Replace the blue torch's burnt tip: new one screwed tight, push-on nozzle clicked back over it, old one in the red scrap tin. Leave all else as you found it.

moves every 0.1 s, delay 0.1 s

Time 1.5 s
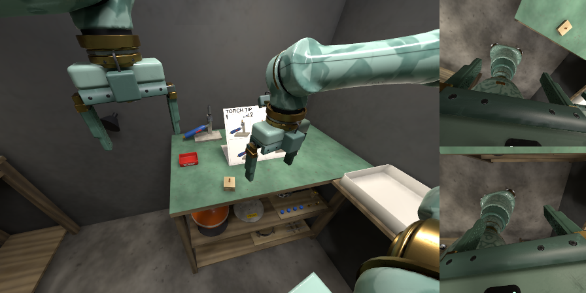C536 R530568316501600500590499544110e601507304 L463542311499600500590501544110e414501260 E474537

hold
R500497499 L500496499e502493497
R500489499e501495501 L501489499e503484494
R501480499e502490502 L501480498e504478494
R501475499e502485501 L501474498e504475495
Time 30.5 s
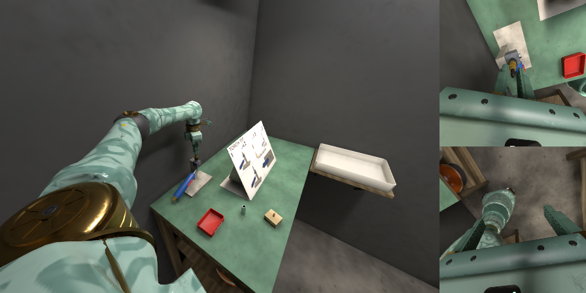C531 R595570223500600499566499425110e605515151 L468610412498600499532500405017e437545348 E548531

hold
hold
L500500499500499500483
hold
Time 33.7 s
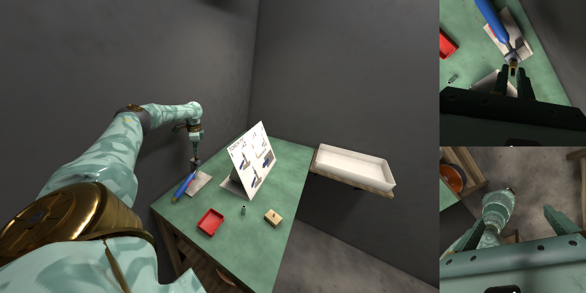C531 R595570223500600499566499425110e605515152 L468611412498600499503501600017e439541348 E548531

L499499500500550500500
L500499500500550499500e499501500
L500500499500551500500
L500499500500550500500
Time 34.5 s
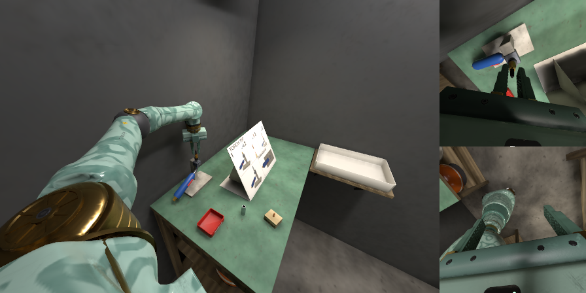C531 R595570223500600499566499425110e605515151 L468611412498600500600502508017e438544348 E548531

L499499500500550500500
L500499500500550500500
L500500499500550500500
L500500500500551500500
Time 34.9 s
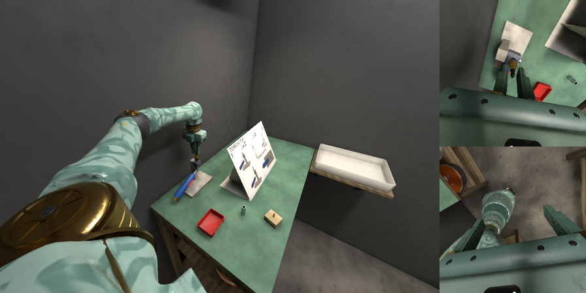C531 R595570223500600499566499425110e605515152 L468611412498600500585502447017e438545348 E548531

L499500500500549500500
L499499500500541500500
L500499499500531500500e499497499
L500500499500518500500
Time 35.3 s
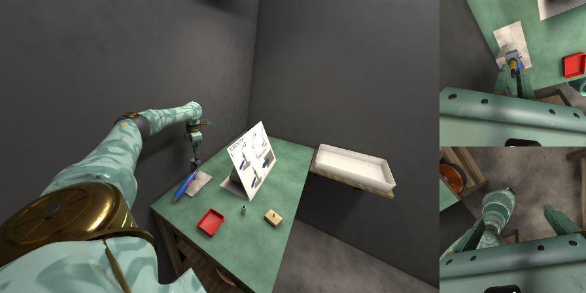C531 R595570223500600499566499425110e605515152 L468611412498600499532500405017e438546348 E548531

L500499500
hold
L500499500500499500483
hold
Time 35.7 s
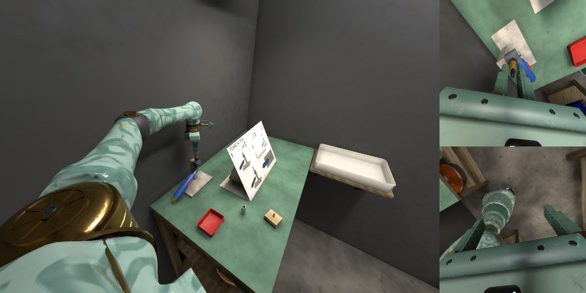C531 R595570223500600499566499425110e605515152 L468611412498600499516500401017e438545348 E548531

hold
L500500500
hold
hold
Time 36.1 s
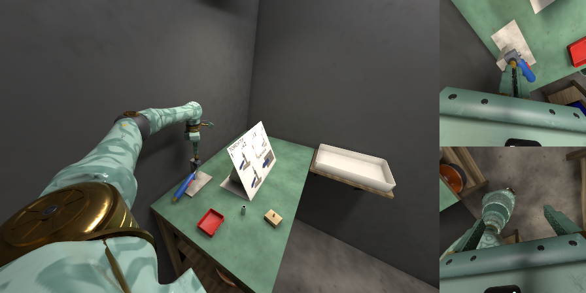C531 R595570223500600499566499425110e605515152 L468611412498600499517500401006e438545348 E548531

L500500500500480500500
L500500500500460500500
L500500500500451500500
L500500500500450500500
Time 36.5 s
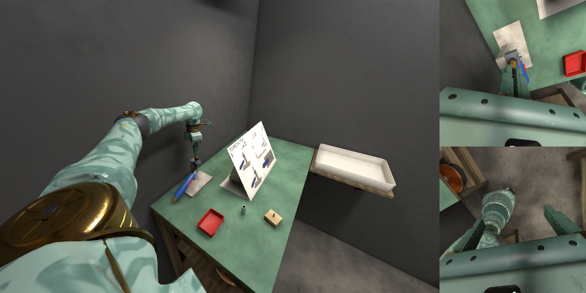C531 R595570223500600499566499425110e605515152 L468611412498600500544501410006e438545348 E548531

L500500500500450500500
L500500500500449500500
L500500500500449500500
L500500500500449500500e501496500
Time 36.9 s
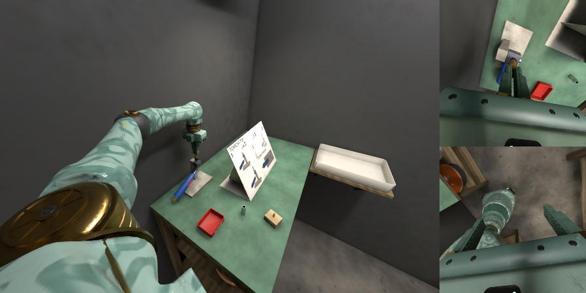C531 R595570223500600499566499425110e605515152 L468611412498600500593502462006e438545348 E548531

L500500500500450500500
L500500500500450500500
L500500500500450500500
L500500500501450500500
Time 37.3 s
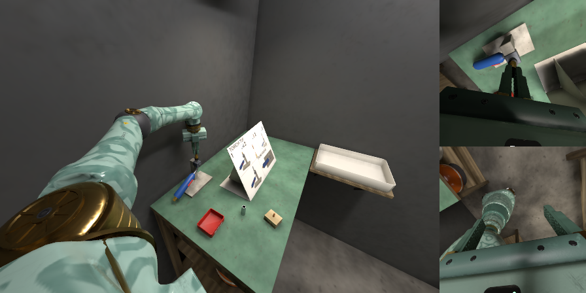C531 R595570223500600499566499425110e605515152 L468611412498600499594502534006e438543348 E548531

L500501500501450500500e500493500
L500501500500449500500
L500501500500449500500
L500501500500452500500
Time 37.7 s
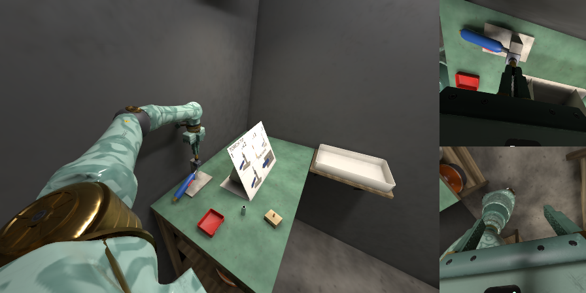C531 R595570223500600499566499425110e605515152 L468611413498600500546501589006e439542349 E548531

L500501500500460500500
L500501500500469500511
L501501500500482500500
hold
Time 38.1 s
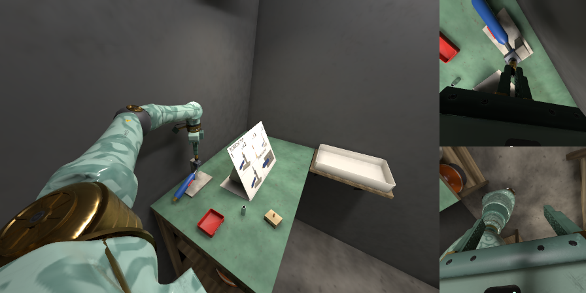C531 R595570223500600499566499425110e605515152 L468611412498600499485500599017e439541348 E548531

hold
L499499499500504500500
L499499499500521500500
L499500500500539500500
